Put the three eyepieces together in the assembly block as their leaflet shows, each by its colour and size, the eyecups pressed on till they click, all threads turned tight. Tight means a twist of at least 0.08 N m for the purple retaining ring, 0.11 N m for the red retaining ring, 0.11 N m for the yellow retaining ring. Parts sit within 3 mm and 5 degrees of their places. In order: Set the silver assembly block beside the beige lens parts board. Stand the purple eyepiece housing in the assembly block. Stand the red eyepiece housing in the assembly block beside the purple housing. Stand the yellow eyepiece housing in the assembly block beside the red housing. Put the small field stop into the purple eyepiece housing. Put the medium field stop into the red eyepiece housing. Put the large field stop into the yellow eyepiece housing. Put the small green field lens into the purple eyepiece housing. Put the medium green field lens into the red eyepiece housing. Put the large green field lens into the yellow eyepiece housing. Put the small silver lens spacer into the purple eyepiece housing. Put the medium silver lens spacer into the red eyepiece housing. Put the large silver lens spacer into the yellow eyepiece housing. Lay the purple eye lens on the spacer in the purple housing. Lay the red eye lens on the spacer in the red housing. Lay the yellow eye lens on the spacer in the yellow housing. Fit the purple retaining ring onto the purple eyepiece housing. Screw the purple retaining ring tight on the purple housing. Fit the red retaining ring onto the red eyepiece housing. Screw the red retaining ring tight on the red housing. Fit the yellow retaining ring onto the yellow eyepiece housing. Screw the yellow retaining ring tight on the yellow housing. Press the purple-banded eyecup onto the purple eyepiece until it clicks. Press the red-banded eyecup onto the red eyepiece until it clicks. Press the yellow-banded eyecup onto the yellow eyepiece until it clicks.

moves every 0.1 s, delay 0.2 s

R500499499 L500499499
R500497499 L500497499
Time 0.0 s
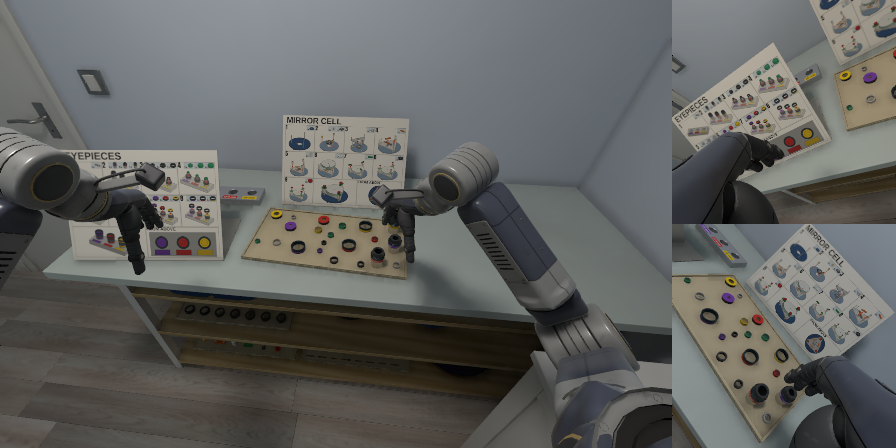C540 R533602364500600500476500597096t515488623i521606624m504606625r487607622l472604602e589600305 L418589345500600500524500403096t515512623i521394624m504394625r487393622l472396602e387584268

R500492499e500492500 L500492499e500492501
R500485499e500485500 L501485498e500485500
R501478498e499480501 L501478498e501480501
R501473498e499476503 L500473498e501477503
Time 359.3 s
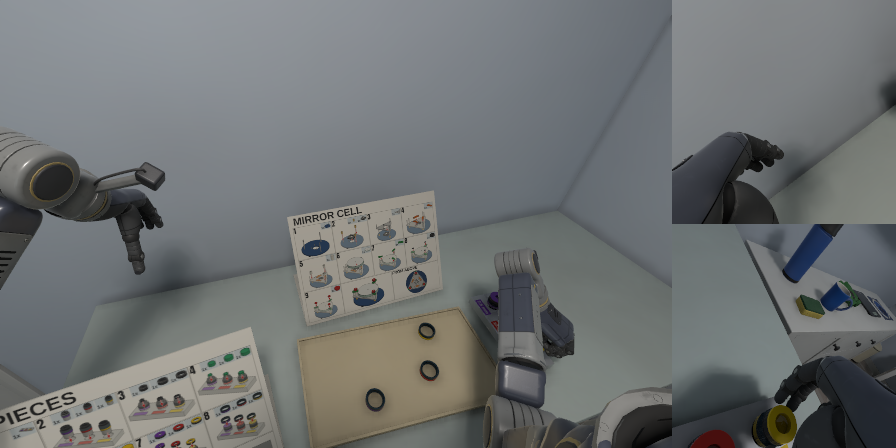C540 R619663342500600500584500446042t514518624i524575625m506576625r490541559l478540554e569630284 L418589345500600500524500403096t515512623i521394624m504394625r487393622l472396602e387584268

R500499498500453500500i500501500r500500502
R499499498501449500500r500500502l500500502
R499500499501448500500r500500502
R499500499500448500500
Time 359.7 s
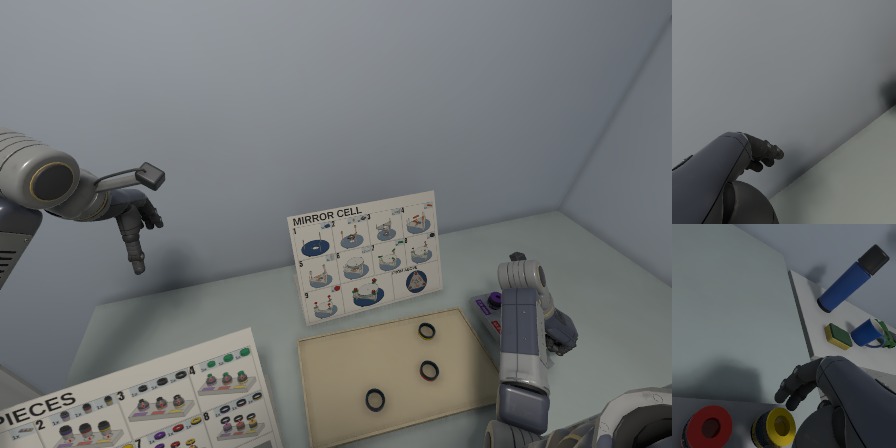C540 R619663341500600500600500495042t515518624i524575625m506576625r490540564l478539558e565636270 L418589345500600500524500403096t515512623i521394624m504394625r487393622l472396602e387584267

R500500499500449500500
R500500500500450500500e502501487
R501499499501450500500
R501500499501450500500
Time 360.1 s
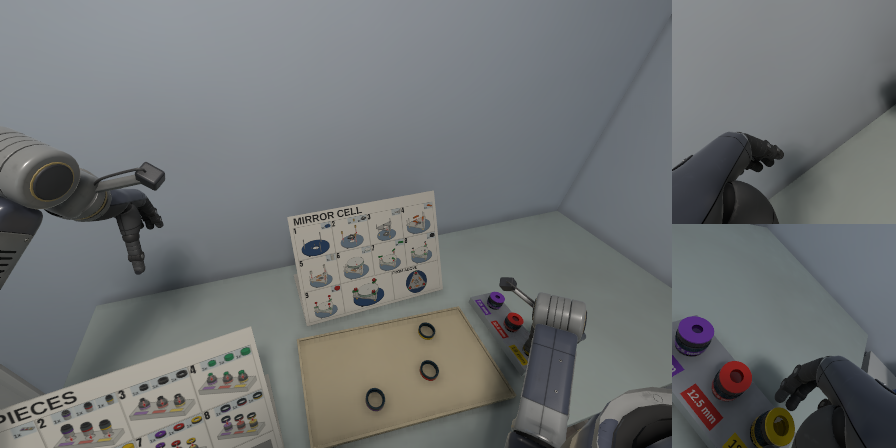C540 R619663342500600500575500566043t515518624i524576625m506576625r490540566l478539559e562638261 L418589345500600500524500403096t515512623i521394624m504394625r487393622l472396602e387584268

R501500499500449500500
R500500499500448501500
R500499499500448501500
R500499499500448500500
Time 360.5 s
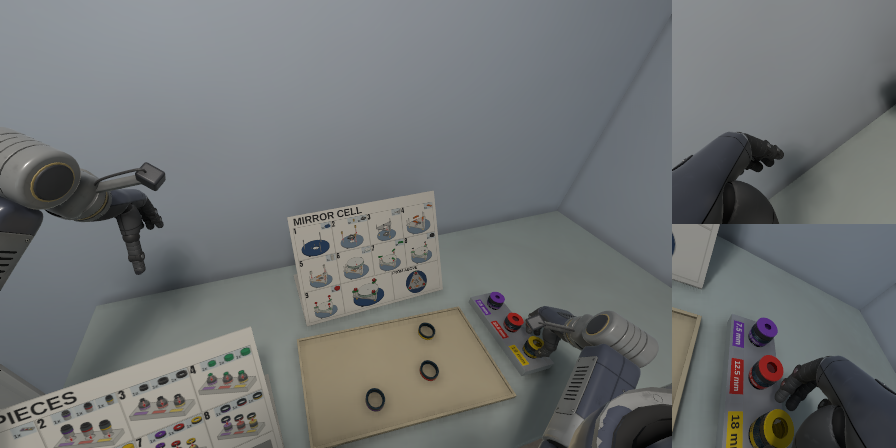C540 R619663342501600500508500600043t515518624i524576625m506576625r490540566l478539559e572635263 L418589345500600500524500403096t515512623i521394624m504394625r487393622l472396602e387584268

R501499499500448500500
R500499498500448501500
R500499498500458501500
R500498499500479500500
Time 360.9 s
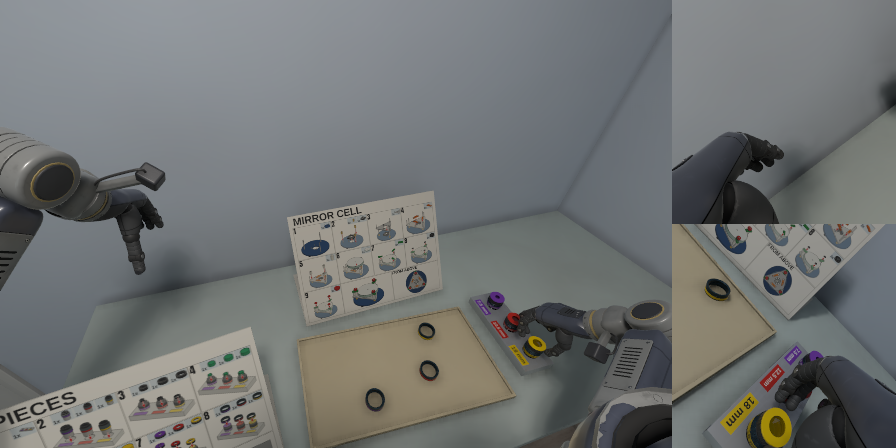C540 R619663342500600500435500576043t515518624i524576625m506576625r490540566l478539559e589625272 L418589345500600500524500403096t515512623i521394624m504394625r487393622l472396602e387584268

hold
R499499498
hold
hold
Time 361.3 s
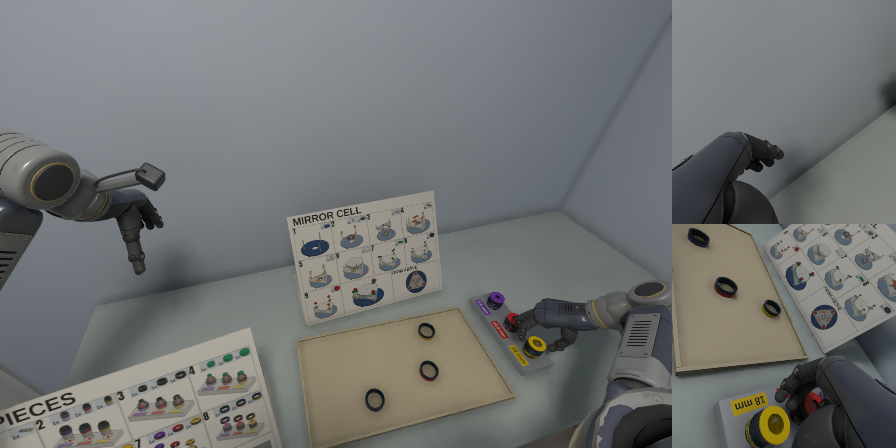C540 R619663342500600500416500554043t515518624i524576625m506576625r490540566l478539559e593621275 L418589345500600500524500403096t515512623i521394624m504394625r487393622l472396602e387584267

hold
R500500499
hold
R500499499
hold
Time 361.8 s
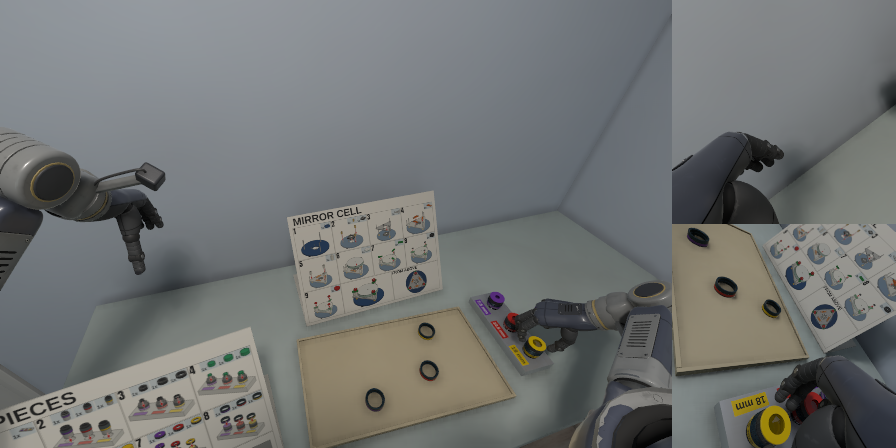C540 R619663342500600500416500554043t515518624i524576625m506576625r490540566l478539559e593621275 L418589345500600500524500403096t515512623i521394624m504394625r487393622l472396602e387584268

hold
Rt500503500i500497500m500496500
Rt500504500i500496500m500495500
Rt500504500i500496500m500495500
Rt500504500i500496500m500495500
Ri500496500m500495500
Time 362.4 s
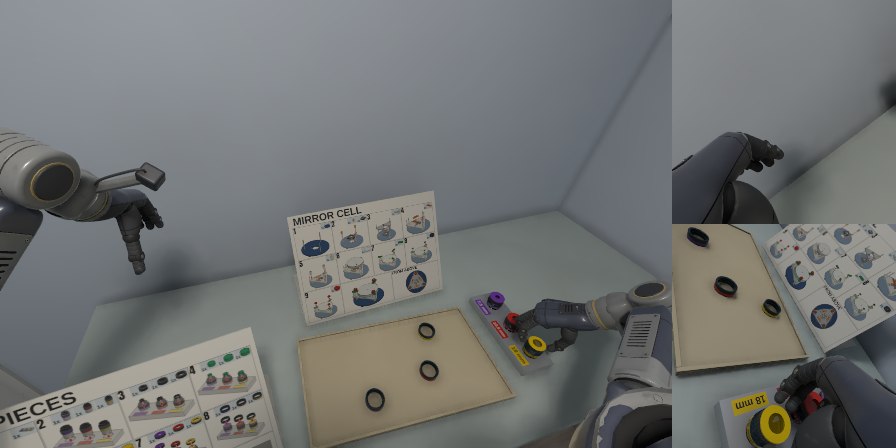C540 R619663342500600500416500555037t515521624i524573625m506572625r490540566l478539559e593621275 L418589345500600500524500403096t515512623i521394624m504394625r487393622l472396602e387584268

Rt500500501i500496500m500495500
Rt500498500i500501500m500495500
Rt500506499i500498500m500497499
Rt502522494i499491498m500492496r500500498l501501498
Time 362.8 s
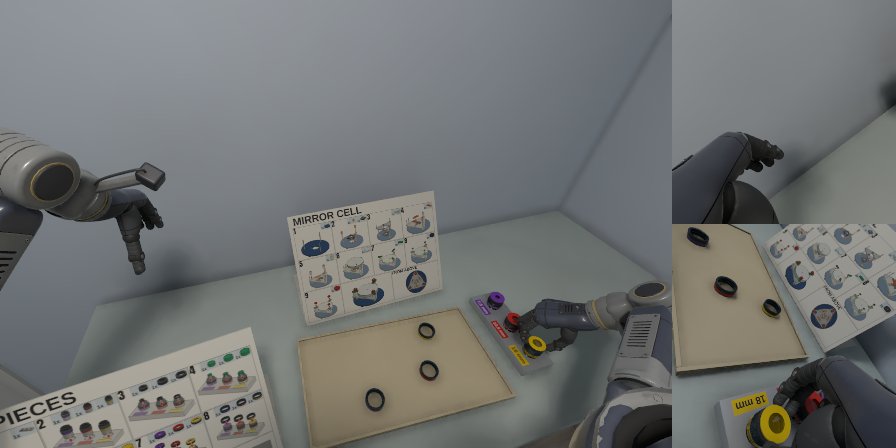C540 R619663342500600500416500555032t515521625i524570625m506567626r490540566l478539559e593621275 L418589345500600500524500403096t515512623i521394624m504394625r487393622l472396602e387584268

Rt502528492i498488497m500490495r500500497
Rt502521495i499491498m500491497l501501497
R499504499t503523493i498489497m499490496r500500497
R499510499500501500500t503527491i498486496m499488495r500500497l500500498
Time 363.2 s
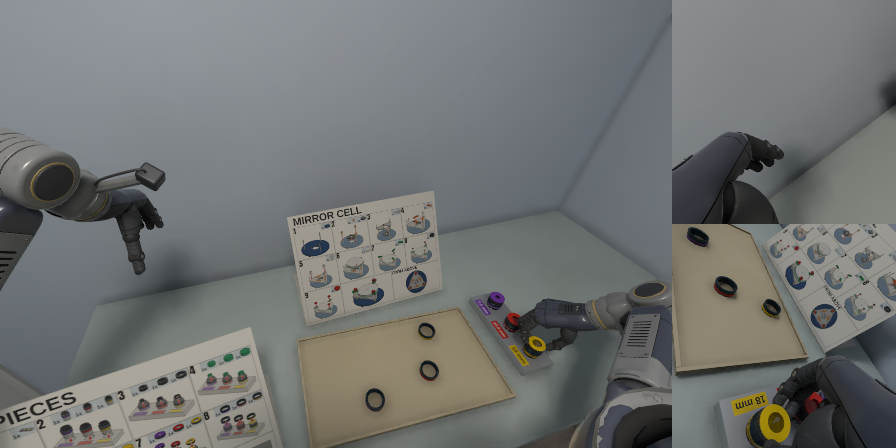C540 R619663342500600500416500555028t515524624i524569625m506566625r490540564l479540557e593621275 L418589345500600500524500403096t515512623i521394624m504394625r487393622l472396602e387584268

R499510498500512500500t504529490m499487494l500500498e493509490
R499507498500526500500t505532488i498484495m500487495r500500497l500500498
R498505498500533501500t507535486i498482494m500486494l500501498
R498504498500535501500t509536485i498480494m500485494r500501497l500501498
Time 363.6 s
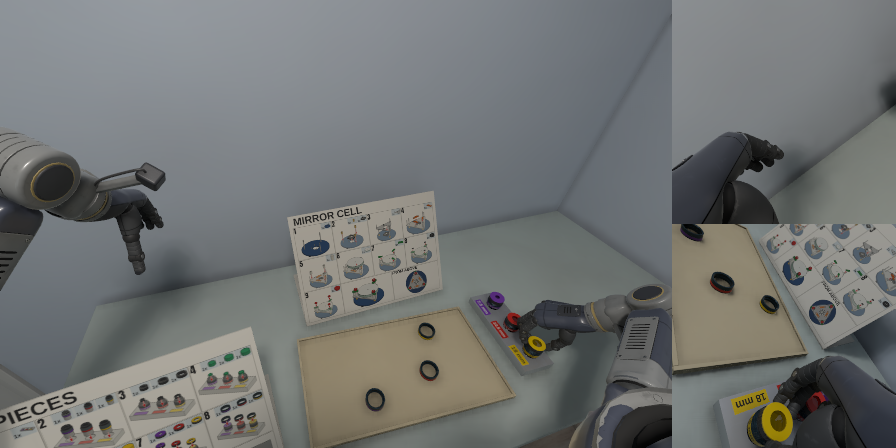C540 R620665342500600500424500565026t512525623i523569625m505565624r490540561l479540555e590625272 L418589345500600500524500403096t515512623i521394624m504394625r487393622l472396602e387584268

R497504498499535500500l500501498
R497504499499535500500l500501498
R497504499500535501500t511535485r499501498
R496504499500534501500
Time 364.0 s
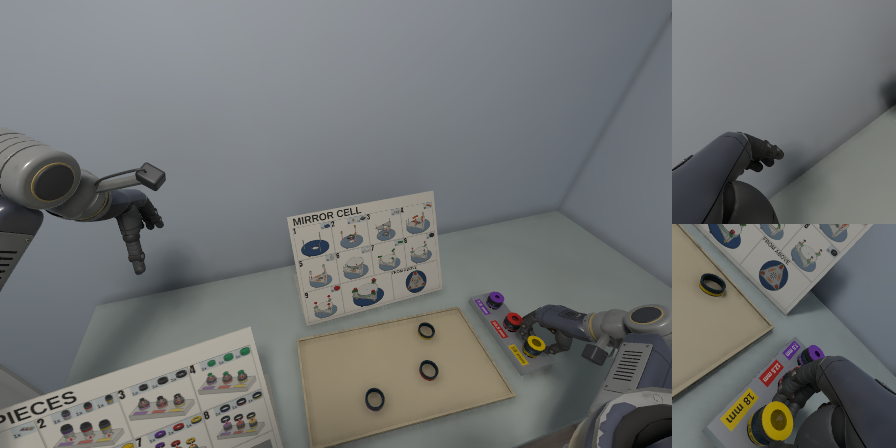C540 R620665342500600500466500594025t510527623i525569625m505564624r490541558l478541552e578633266 L418589345500600500524500403096t515512623i521394624m504394625r487393622l472396602e387584268

R496504500500534500500
R496504500500533500500t513535485i496480493r500501499
R496504501500522501500
R495504502500508501500t515534486i496479493
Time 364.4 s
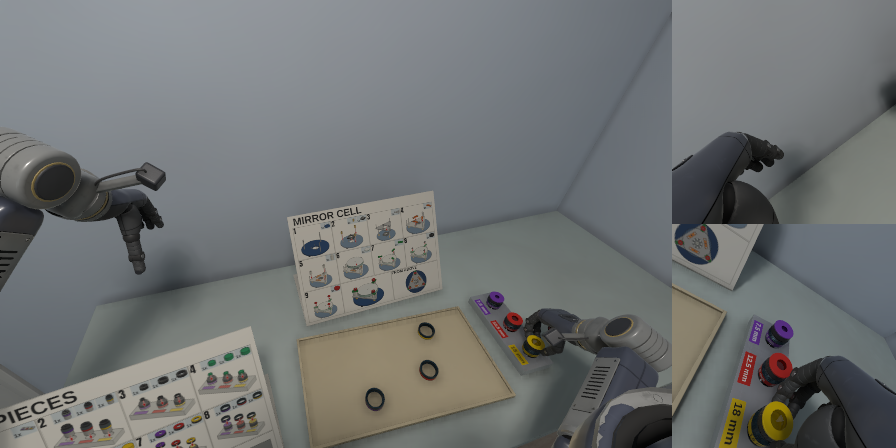C540 R620665342501600500517499599023t509528623i525569625m505563624r490542556l478542551e567637262 L418589346500600500524500403096t515512623i521394624m504394625r487393622l472396602e387584268

hold
hold
R494505502t516534485m500490495r500501500
R494506502500502501500
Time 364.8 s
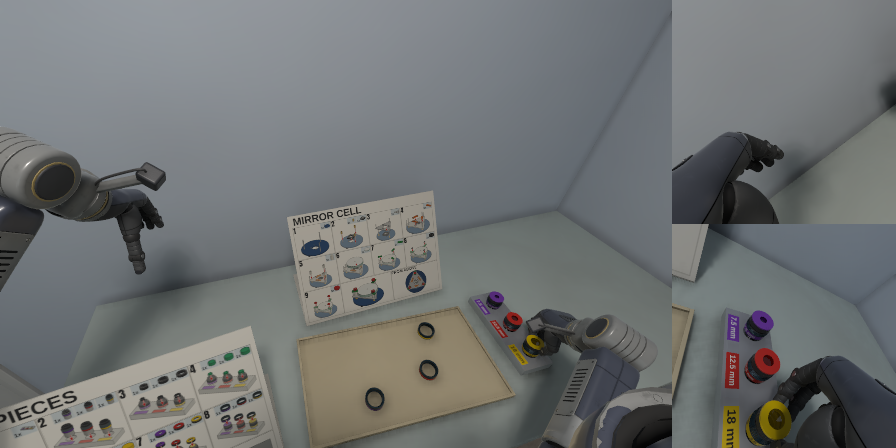C540 R620665342501600501530499595021t509528623i524568625m505561623r490543556l478542551e565637262 L418589346500600500524500403096t515512623i521394624m504394625r487393622l472396602e387584269

R494506502500514501500
R493505502500527501500t517535485m500491497
R492505503500533501500t509532487i498483495m500491496
R494504504500534501500t507530487i497478493m500490497
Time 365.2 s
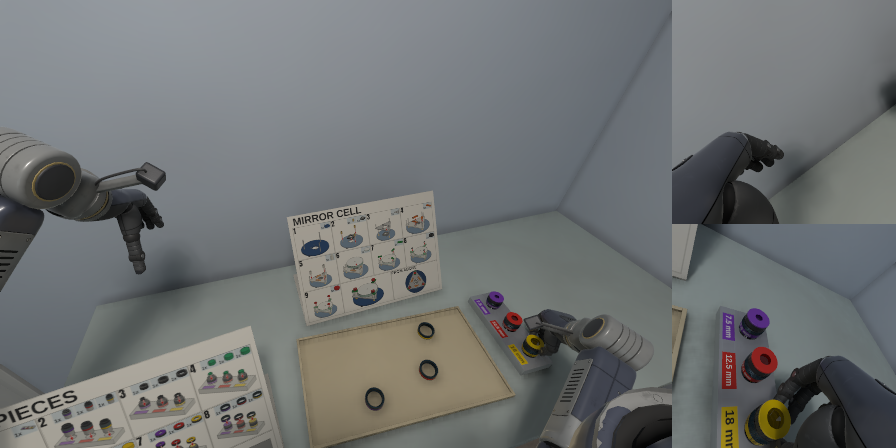C540 R621665342501600500544499590017t510530622i524568625m505556621r490543556l478542551e562638261 L417589346500600500524500403096t515512623i521394624m504394625r487393622l472396602e387584269

R498499501500534500500t500514494i498487496m500491497
R499498499501532499500
R499499499501520499500t502515493i498485495m499492497
R499499500t502516492i498484494m499492497
